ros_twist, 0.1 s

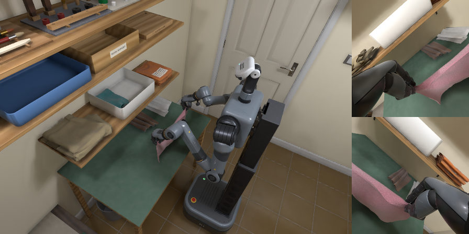R 428 -116 265, 5 -1 -100, 100 4 5, 0, tips 18 36 123, 24 52 125, 6 54 126, -13 48 121. L 432 246 270, 6 -2 -100, -99 11 -6, 0, tips 16 -40 124, 24 -56 126, 6 -58 124, -13 -49 121. Base. Camera -8 998 1365, 29 -64 -71, -88 -47 7

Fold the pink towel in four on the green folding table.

right_twist: {linear: {x: 0.000, y: 0.000, z: 0.000}, angular: {x: 0.00, y: 0.00, z: 0.00}}
right_gripper: {position: 0.000}
right_thumb: {thumb_x: 0.000, thumb_y: 0.000, thumb_z: 0.000}
right_index: {index_x: 0.000, index_y: 0.000, index_z: 0.000}
right_middle: {middle_x: 0.000, middle_y: 0.000, middle_z: 0.000}
right_ring: {ring_x: 0.000, ring_y: 0.000, ring_z: 0.000}
left_twist: {linear: {x: -0.007, y: 0.004, z: -0.001}, angular: {x: 0.00, y: 0.00, z: 0.00}}
left_gripper: {position: 0.000}
left_thumb: {thumb_x: 0.000, thumb_y: 0.000, thumb_z: 0.000}
left_index: {index_x: 0.000, index_y: 0.000, index_z: 0.000}
left_middle: {middle_x: 0.000, middle_y: 0.000, middle_z: 0.000}
left_ring: {ring_x: 0.000, ring_y: 0.000, ring_z: 0.000}
cmd_vel: {linear: {x: 0.000, y: 0.000}, angular: {z: 0.00}}
